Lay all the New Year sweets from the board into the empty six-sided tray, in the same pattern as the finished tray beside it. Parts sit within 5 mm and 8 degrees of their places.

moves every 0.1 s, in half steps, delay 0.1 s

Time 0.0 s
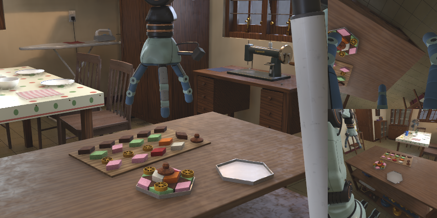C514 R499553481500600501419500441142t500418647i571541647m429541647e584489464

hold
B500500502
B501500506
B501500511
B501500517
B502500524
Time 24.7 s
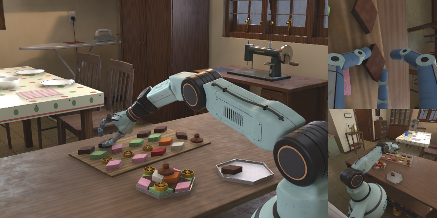C514 R444625628429567523494463593040t500469646i520512644m475516646e529559541

R537466484500494500500m507491498
R574462468500488500500
R602466457500484500500
R614480454498482501500
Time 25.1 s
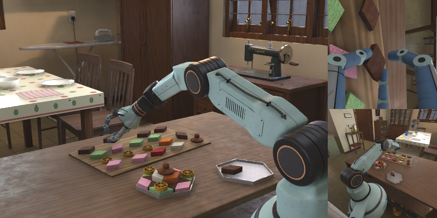C514 R451618625428567520491462592037t500471647i517510644m475517647e532547539

R617490451498480501500
R619492450499480498500m507490496
R619494450499480498500
R621496448498478499500
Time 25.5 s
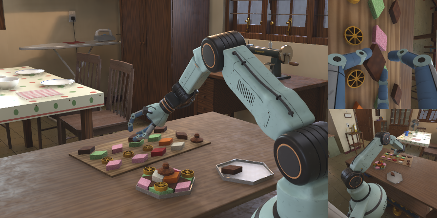C514 R476615614426566511479462590037t500471647i517510644m475517647e543530536

R619498450498478499500
R617498451498480501500
R619500450500480500500
R619500450499480498500
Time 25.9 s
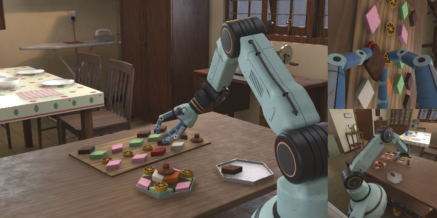C514 R502614603425566499466462586037t500471647i517510644m475516647e556521534

R619502450498478499500
R617504451498478499500
R619504450499480498500
R619506449500480500500m506490497
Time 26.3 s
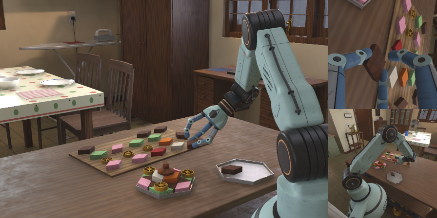C514 R524614594426566490455462581037t500471647i517510644m475516647e570516534

R617508449498478501500
R617512451498478499500
R610516455499480498500
R597518460499484498500
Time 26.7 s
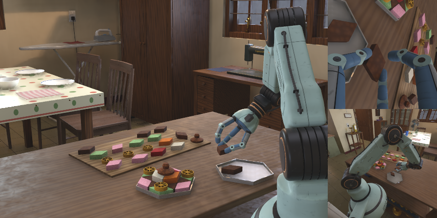C514 R553616581429566478443462573037t500471647i517510644m474516647e584515533

R567518472499488498500
R537518484
R517512494498496499500
hold
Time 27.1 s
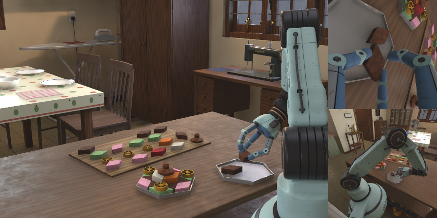C514 R568620575431567473437462568037t500471647i517510644m474516647e593517534

hold
R500500500
R499502498
R499508496502510499500
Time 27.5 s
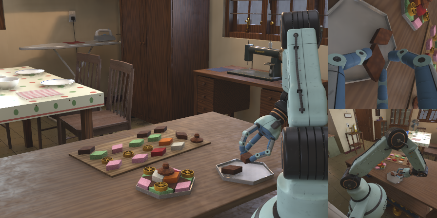C514 R569621574431567471436463568037t500471647i517510644m474516647e593517534

R499514496501516498500
R501518496501512498500
R499522498
R500522500
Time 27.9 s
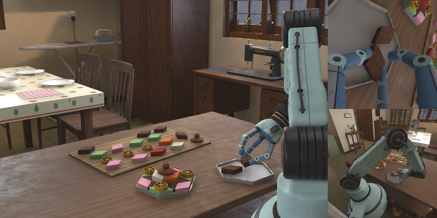C514 R569624574430568478441463572037t500471647i517510644m474516647e594516533

R501518502
R500510500
hold
R500502500
hold
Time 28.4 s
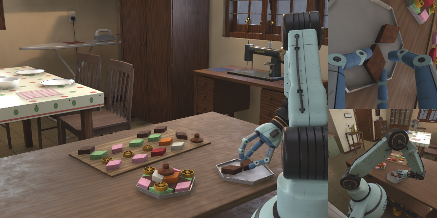C514 R569627574430568478441463572038t500471646i517510644m474517647e594518535

Rt500505498m505493498
Rt500502499m502497499
R500500500t500499500i501501500m499500500
R500498500t500497500i503502500m497501500
R498496501t500495500i505503500m495502500
R498492499t500486500i516509502m488506500
R498488499t500489500i516509503m491505500
R496476501i514508502m494503500
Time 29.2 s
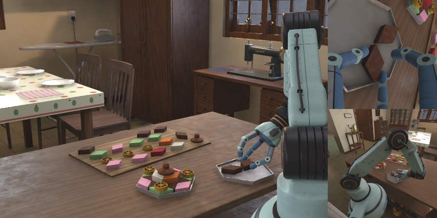C514 R569626574430568478441463572049t500465646i522513644m469519647e594518534

R485466504499502498500
R444466515497506488500m500499500
R403470525497508480500
R382478531498510478500
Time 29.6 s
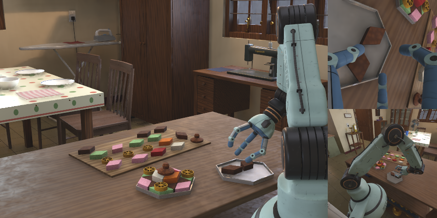C514 R564620575432570479442466574069t500457646i536520646m463522647e589513531

R382484531501512479500
R382488531501514481500
R380490531502514483500i501501501
R380494531505514486500
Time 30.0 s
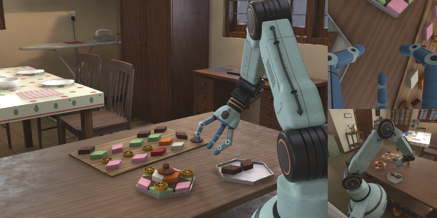C514 R535616583444581484444477579069t500457646i536521646m463521647e569510527

R382494531505516488500
R382494531506516490500
R382496531509516494500
R382498531509518496500
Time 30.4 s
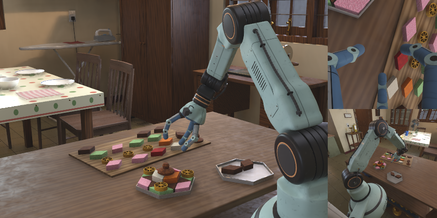C514 R509615590451587493451479584070t500457646i537522647m463521647e554511524

R382500531508518498500
R382500533506516500500
R381500535507516504500
R382502533508518506500
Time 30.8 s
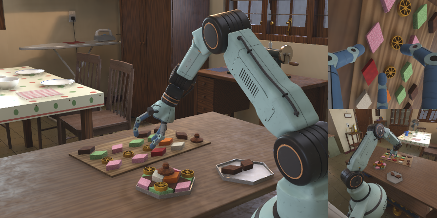C514 R483614597452588504461475589070t500457646i537522647m463521647e541517523

R384504532506518509500
R384504532505516511500
R385506534505516513500
R383508534504514515500
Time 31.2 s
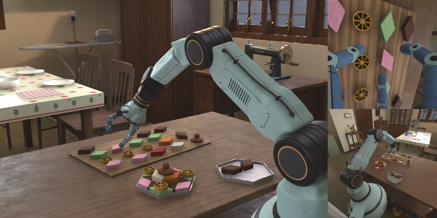C514 R457614604448584513474470592070t500457646i537522647m463521647e530528525

R385510534503514518500
R395512531501512518500
R408514528501510518500
R438514522500508515500
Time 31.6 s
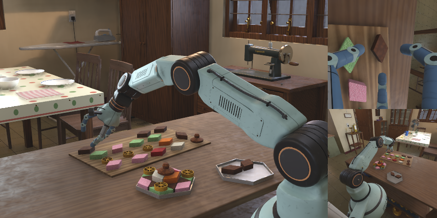C514 R433616610440578519487467593070t500457646i537522647m463521647e521545529

R466514513500504508500
R488508509
R497504505
R501502502501500502500
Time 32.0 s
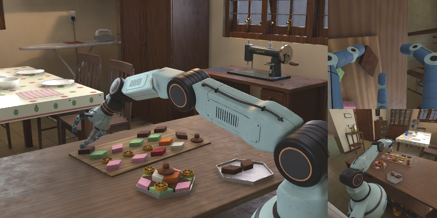C514 R426618613437575520491467594070t500457646i537522647m463521647e519558532

hold
hold
R501508504
R501516504
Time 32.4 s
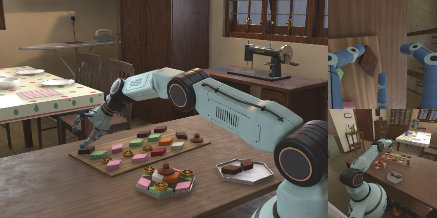C514 R426618613436574521491466594070t500457646i537522647m463521647e519558532

R501522504
R501522502
R500522500
R500520500
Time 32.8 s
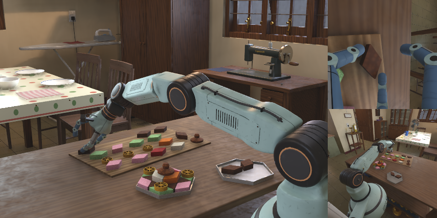C514 R426623613436574520491466594070t500457646i537522647m463521647e519560533

R500512500
hold
hold
Rt500506500i494497500m505497500
Rt500512500i489494500m511494500
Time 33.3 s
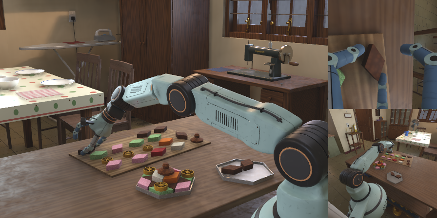C514 R426625613436574521491466594070t500457646i537522647m463521647e518562533

Rt500512500i489494500
Rt500512500i489493500m511494500
Rt500506500m505497499
Rt500502499i497498498m504497498
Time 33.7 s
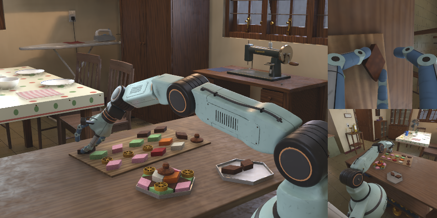C514 R426625613436574521491466594046t500469647i525515647m473517647e518562533

Rt500504497i495497496m507494496
Ri496498497
R500498500t500508498i494497498m508493497
R500488500m507493498
